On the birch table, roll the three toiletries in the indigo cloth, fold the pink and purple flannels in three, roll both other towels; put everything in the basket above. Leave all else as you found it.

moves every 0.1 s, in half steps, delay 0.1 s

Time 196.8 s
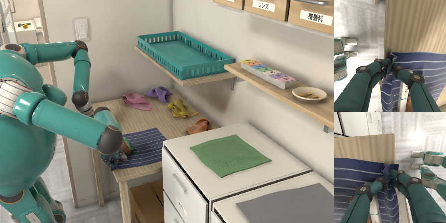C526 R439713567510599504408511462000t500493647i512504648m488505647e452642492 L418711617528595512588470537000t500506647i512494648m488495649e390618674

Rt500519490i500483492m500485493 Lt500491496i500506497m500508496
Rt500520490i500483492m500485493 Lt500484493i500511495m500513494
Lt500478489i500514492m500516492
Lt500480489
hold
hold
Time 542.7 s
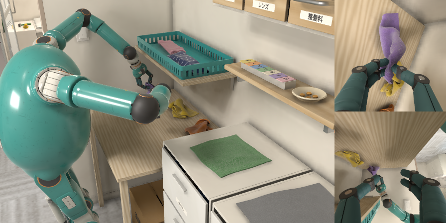C526 R476667612469558576407500462045t500468646i512530647m488530647e481617495 L470681714535590525574457551002t500509643i512489646m488491645e391585713

R500500500 L468454445496508509500
L473454445496506509500
L475456446495506511500
L477456445492508512500
L482452445490508511500e494470488
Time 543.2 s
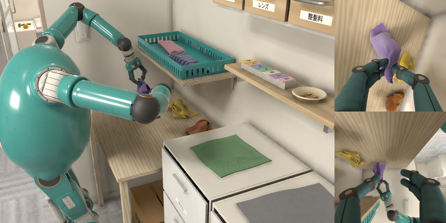C526 R476667612469558576407500462045t500468646i512530647m488530647e481617495 L462669698528594518581466548002t500508643i512489646m488491645e385577712

L484450441490506511500
L484452439490506511500
L487452439490506511500
L489452439492506512500
L491454440492508512500
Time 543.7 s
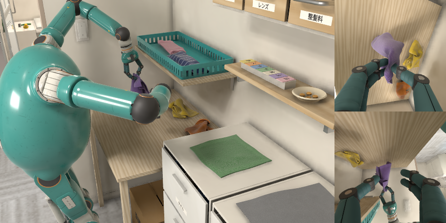C526 R476667612469558576407500462045t500468646i512530647m488530647e481617495 L458655681520598509587479545001t500508643i512489646m488491645e385570708

L494458442490508511500
L499466446491506509500
L501470452491506509500
L504476453491504509500
L507478457493504506500e522486482
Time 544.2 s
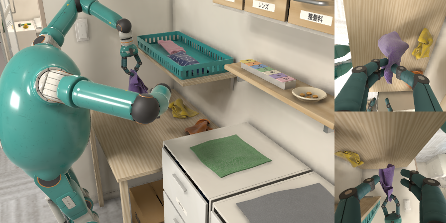C526 R476667612469558576407500462045t500468646i512530647m488530647e481617495 L457646666511599500591490541001t500508643i512489646m488491645e390566704

L507480457494504504500e519486483
L509482458491502505500e521490483
L509486462491502505500
L507486466494502504500
L505490476494502504500
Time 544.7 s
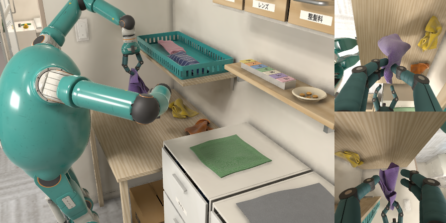C526 R476667612469558576407500462045t500468646i512530647m488530647e481617495 L459641656507600494592496539001t500508643i512489646m488491645e395564701

L503494484493502506500
L503498495
hold
hold
hold
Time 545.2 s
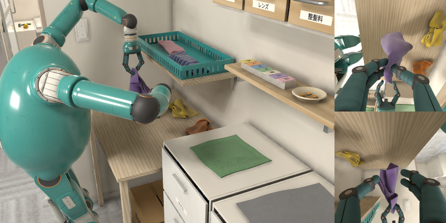C526 R476667612469558576407500462045t500468646i512530647m488530647e481617495 L460640653504599490592500538001t500508643i512489646m488491645e397564700

hold
hold
hold
hold
hold
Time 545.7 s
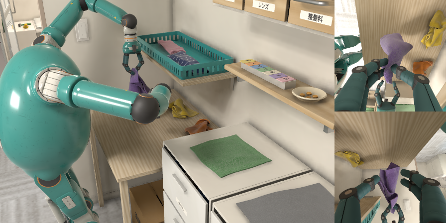C526 R476667612469558576407500462045t500468646i512530647m488530647e481617495 L460640653504599490592500538001t500508643i512489646m488491645e397564700

hold
hold
hold
hold
hold
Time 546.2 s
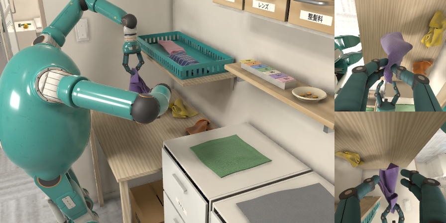C526 R476667612469558576407500462045t500468646i512530647m488530647e481617495 L460640653504599490592500538001t500508643i512489646m488491645e397564700

hold
hold
hold
hold
hold
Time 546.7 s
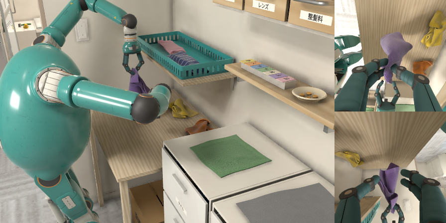C526 R476667612469558576407500462045t500468646i512530647m488530647e481617495 L460640653504599490592500538001t500508643i512489646m488491645e397564700

hold
hold
hold
hold
hold
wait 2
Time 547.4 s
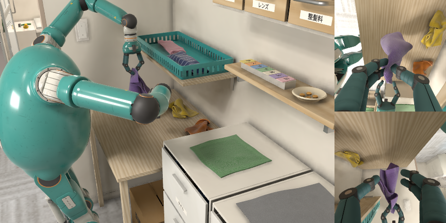C526 R476667612469558576407500462045t500468646i512530647m488530647e481617495 L460640653504599490592500538001t500508643i512489646m488491645e397564700

hold
hold
hold
R501502503504500502500t500501500m500499500 L500500500501510498500
R500504504507500503500i500499500 L500500500501520498500
R501506507509500504500t500505499i500496499m500496499 L500498500501524498500
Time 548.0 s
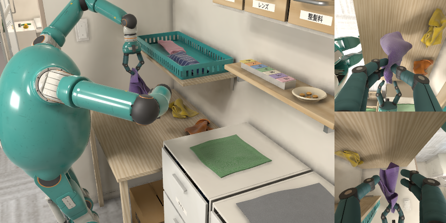C526 R476667612469555577407500462044t500469646i512530647m488530647e481619495 L460640653504599490595499531001t500508643i512489646m488491645e397564700

R503506512507500503500t500502500i500498500m500498500 L500496500501522498500
R504508515507500503500t500505499i500496499m500495499 L498498499501522498500
R503508517507500503500t500499500i500500501m500499500 L498498499501522498500
R504510520507500503500t500504499i500496499m500496499 L498498499501522498500
R504510520509500504500t500499500i500500501m500500501 L500496500501524498500
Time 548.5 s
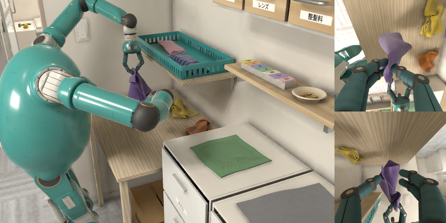C526 R477669617467549581407499462038t500472645i512527647m488526646e481626497 L460640653504599490599497510001t500508643i512489646m488491645e397565701

R505510518510500502500t500504499i500497499m500497499 L500496500501524498500
R503510517508500502500t500501501i500499500m500500501 L498496499501522498500i500511496
R503508517507500503500t500504500i500496499m500496499 L498498499501522498500
R502508514507500503500t500501501i500499500m500499500e491538509 L500498500501522498500
R502506510507500503500t500503499i500497499m500496499e487542505 L500498500502522496500
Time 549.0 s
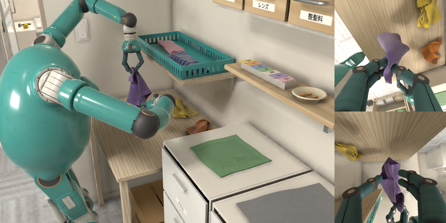C526 R478671621465541584408499462031t500476645i512524646m488523646e480635500 L459639653504599490599495488000t500508643i512490646m488491645e397567701

R502504505507500503500t500499501i500500501m500501501e488534501 L500498500502522496500t500489496
L500500500
R500500500502500501500t500499501i500501501 L500502500500504500500
R502498501 Lt500489495i500511495m500510496
Li500512495
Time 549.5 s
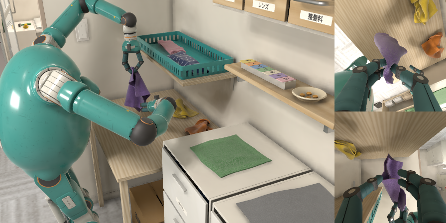C526 R478672622464537586408499462032t500475646i512524647m488524647e478640501 L459639653504599491597494478000t500507643i512489646m488491645e397567702

hold
hold
hold
hold
hold
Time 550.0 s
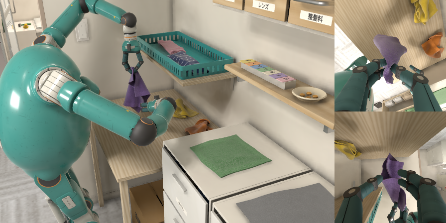C526 R478672622464537586408499462032t500475646i512524647m488524647e478640501 L459639653504599491597494478000t500507643i512489646m488491645e397567702

hold
hold
hold
hold
hold
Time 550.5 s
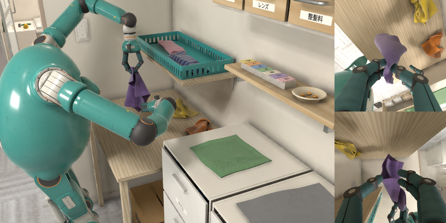C526 R478672622464537586408499462032t500475646i512524647m488524647e478640501 L459639653504599491597494478000t500507643i512489646m488491645e397567702

hold
hold
hold
hold
hold
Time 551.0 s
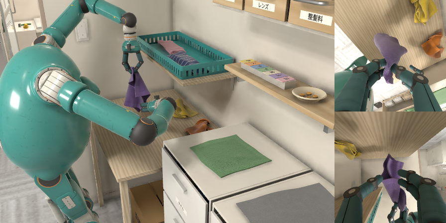C526 R478672622464537586408499462032t500475646i512524647m488524647e478640501 L459639653504599491597494478000t500507643i512489646m488491645e397567702

hold
hold
hold
hold
hold
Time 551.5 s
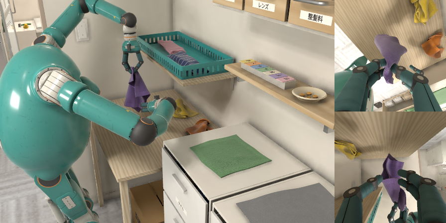C526 R478672622464537586408499462032t500475646i512524647m488524647e478640501 L459639653504599491597494478000t500507643i512489646m488491645e397567702

hold
hold
hold
hold
hold
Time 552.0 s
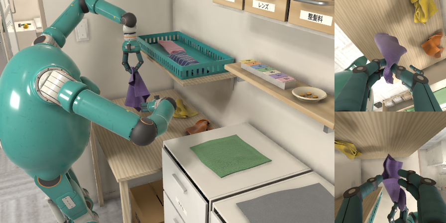C526 R478672622464537586408499462032t500475646i512524647m488524647e478640501 L459639653504599491597494478000t500507643i512489646m488491645e397567702

hold
hold
hold
hold
hold
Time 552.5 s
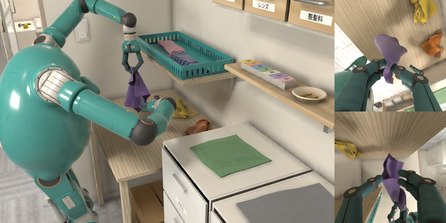C526 R478672622464537586408499462032t500475646i512524647m488524647e478640501 L459639653504599491597494478000t500507643i512489646m488491645e397567702

hold
hold
hold
hold
hold
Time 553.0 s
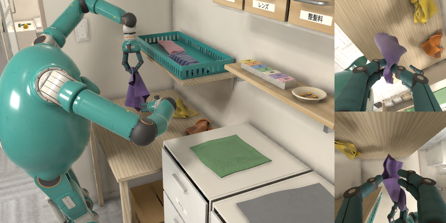C526 R478672622464537586408499462032t500475646i512524647m488524647e478640501 L459639653504599491597494478000t500507643i512489646m488491645e397567702

hold
hold
hold
hold
R497504512
R492512527498500499500i500499500m500499500
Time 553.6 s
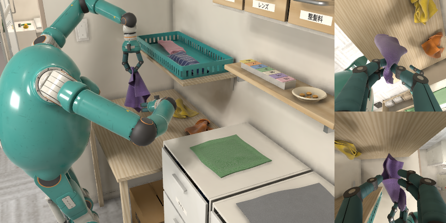C526 R478672622464537586408499462032t500475646i512524647m488524647e478640501 L459639653504599491597494478000t500507643i512489646m488491645e397567702

R487520547
R482524560497500496500
R481530568e514508564
R479530572t500501500e512508568
R477528567498502499500e507510565
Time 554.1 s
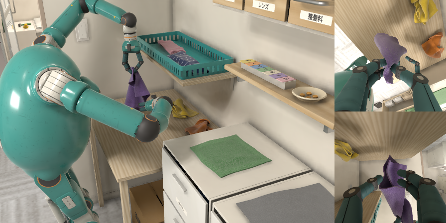C526 R474677636465539585408500461031t500475646i512523647m488523647e481643513 L459639653504599491597494478000t500507643i512489646m488491645e397567702

R480526557496502498500e504508557 L500500500
R484522548e501506549
R484522539
R486516535
R487516532
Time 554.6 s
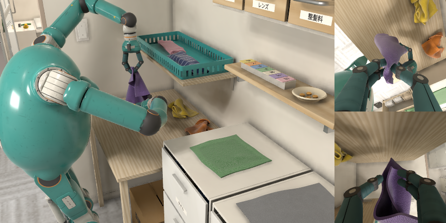C526 R469685652465541585408500462030t500476646i512523647m488523647e481646530 L459639653504599491597494478000t500507643i512489646m488491645e397567702

R491512524
R494508517
hold
hold
R500500500
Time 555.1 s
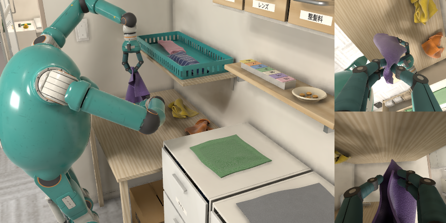C526 R467687657465541585407500462030t500476646i512523647m488523647e480648534 L459639653504599491597494478000t500507643i512489646m488491645e397567702

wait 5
Rt500503499i500498499m500498499
Rt500509497i500493498m500493498
Rt500515495i500489497m500488497
Rt500515494i500488496m500487496
Rt500512496i500490497m500490497
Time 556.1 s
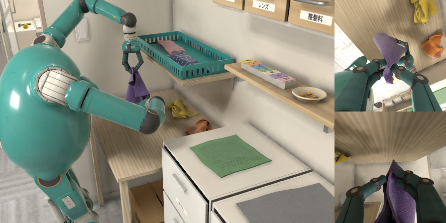C526 R467687657465541585407500462008t500489641i512514644m488514644e480648534 L459639653504599491597494478000t500507643i512489646m488491645e397567702

R502500501m500493498
R504500500i500495499m500495499
Rt500504499m500495499
R502502501t500504500i500496500
R502502501
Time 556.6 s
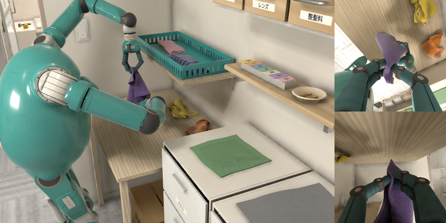C526 R467687657466541585407500462000t500493641i512509643m488509644e480648534 L459639653504599491597494478000t500507643i512489646m488491645e397567702

Rt500506498i500495499m500494498
Rt500507497i500494498m500493498
R502500501i500493498m500492498
hold
Rt500508497
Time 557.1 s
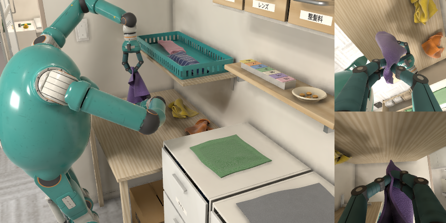C526 R468687657465541585407500462000t500493642i512508644m488509645e480648534 L459639653504599491597494478000t500507643i512489646m488491645e397567702

Rm500492497
R500500500i500493498
Rt500509496m500491496
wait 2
Ri500492497
hold
R501500498498500499500 L500500500498498499500
R503496493491500496500 L499502502497492501500
R505488485486500493500e528438502 L498504504496488500500
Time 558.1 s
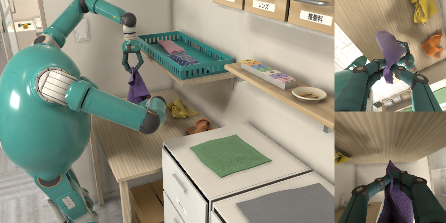C526 R468687656466544583407500462000t500493642i512507645m488509645e482646534 L459639653504599490598494481000t500507643i512489646m488491645e397567702

R508480473481500493500 L498506504496486500500
R509476462479500492500 L497510505495486502500
R511474454481500493500 L497512505495484502500
R512470452481500493500 L498514508496484500500
R512466452479498492500 L498514508494486499500e490502506
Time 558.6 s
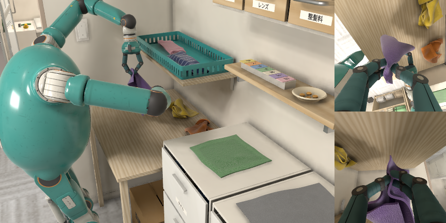C526 R471681646470560574407500462000t500493642i512507645m488509645e488625530 L459642654505599486600494495000t500507643i512490646m488490645e395569704

R511464454479498492500m500490497 L497514507494486499500
R510464456477500492500e506422487 L497518505493486501500
R509458458477500489500t500510496e499418493 L497520507491486500500
R507456457476500491500e497424492 L496524509491486500500
R505456456473500492500 L497528507491486500500
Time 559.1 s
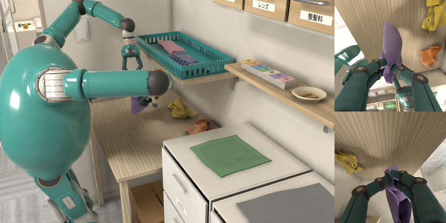C526 R473670633476577560407500462000t500493643i512507645m488508646e490603526 L458647656508597479599494509000t500507643i512490646m488490646e392571707

R505456456474498490500t500511495i500491496m500490495 L497528505491486500500
R508452460475498488500 L497524505490486498500
R506458463474500490500 L497524505490488498500
R506464469476500491500 L497520505491488500500
R504472478483500494500 L499514502491490500500t500493497i500507497m500507498
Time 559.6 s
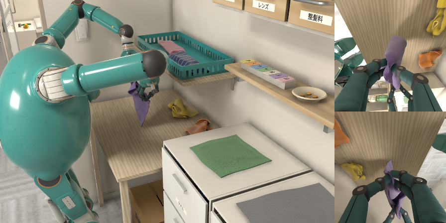C526 R475659621484591539408501462000t500494643i512507645m488508646e487588526 L457654658511595471597495522000t500507643i512490646m488490646e389575710

R502478481488500497500e492472503 L500510500492494498500t500503500i500499499m500499500
R503480484488500497500 L501508498494496499500t500509502i500494500m500494501
R502482486488500497500 L501508498494494499500t500510502i500494500m500494501
R502486487489498495500 L502508496492494498500t500514502i500489501m500489501
R502484490491498496500 L502506496492496498500t500507501i500494501m500494501
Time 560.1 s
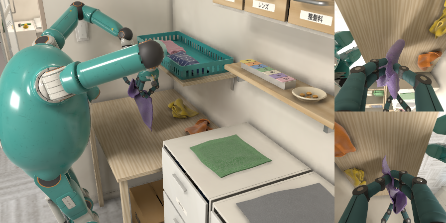C526 R476654617488595529408500462000t500494643i512507645m488508646e485582527 L458656657514593465596496528016t500517645i512484646m488484647e387578712

R502484490490500498500 L502506496494496499500t500508500i500492500m500492500
R503484488490500498500 L503508495494494499500t500503500i500496500m500496500
R502482486489500495500 L503510495491494500500t500507500i500492500m500492500
R504480482489500495500 L501510494489496499500t500503500i500496500m500496500
R507476477489500495500m500490496 L503514493486496496500t500505500i500495500m500494500
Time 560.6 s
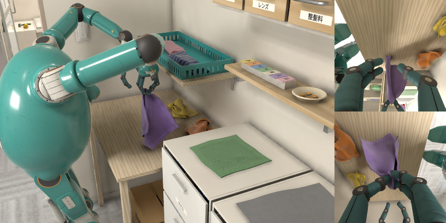C526 R477649613492598519408500461000t500494643i512507645m488508646e484577528 L458659655516590459595498532035t500527646i512474647m488475647e387581713

R508472473487500494500 L504520491480494495500i500497500
R511468468485500495500e487472494 L505524489477494493500t500503500i500497500
R514466467485500495500e486472493 L505528489477494493500t500502500i500497500m500498500
R510472469486500493500e489478495 L505528485477496493500t500502500i500498500
R508478475486500496500e492482498 L507526481477496493500t500501500i500499500
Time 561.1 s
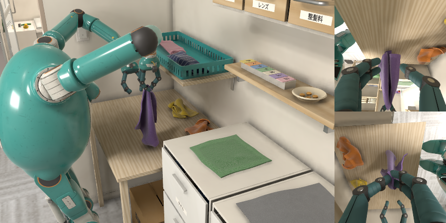C526 R480641604498600507408500462000t500494643i512507645m488508646e481571526 L460665652524578442593499537043t500530646i512470647m488471647e385590716

R508486479490500498500 L508528477478496494500
R507488486493500497500 L513522473480498491500t500499500i500501500m500501500
R504494486493500497500 L513524468482500491500
R503496488495500497500 L513524468481500493500t500498500
R502496492495500497500 L510518474481500493500i500501500
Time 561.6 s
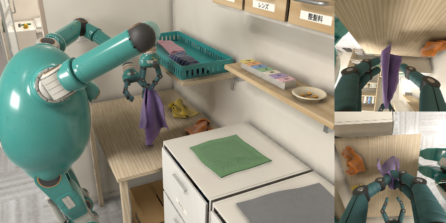C526 R482638599500600499408500462000t500494643i512507645m488508646e480569525 L463672643529564429592501538042t500530646i512471647m488471647e387602718

R502498496495500497500 L506512483484500492500i500501500
R501498498 L503506493
hold
hold
hold
